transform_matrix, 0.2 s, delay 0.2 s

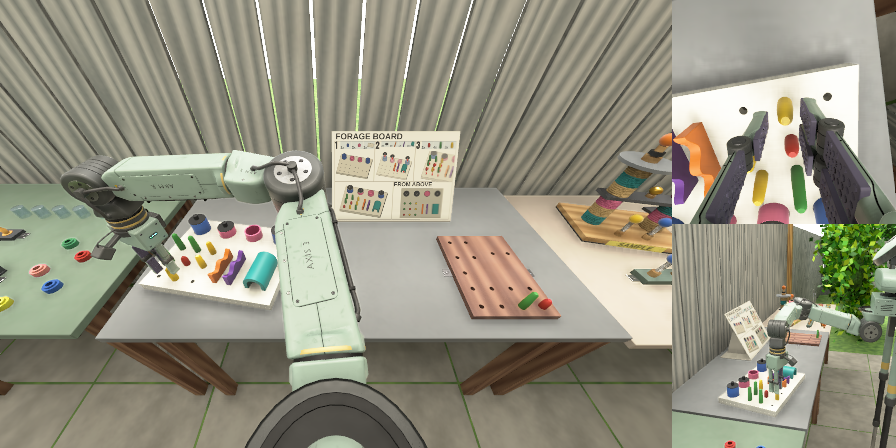R 599 426 85, 0 0 -100, 34 94 0, 29. Base. Head 0 42. Camera 239 0 553, 74 0 -67, 0 -100 0
matrix: -0.940 0.341 0.001 0.599 0.341 0.940 0.004 0.426 0.000 0.004 -1.000 0.085; gripper: 0.029
base: 0.000 0.000 0.000
head: 0.000 0.741

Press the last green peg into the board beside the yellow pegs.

matrix: -0.937 0.349 0.003 0.594 0.349 0.937 -0.002 0.364 -0.004 -0.001 -1.000 0.135; gripper: 0.033
head: 0.002 0.741
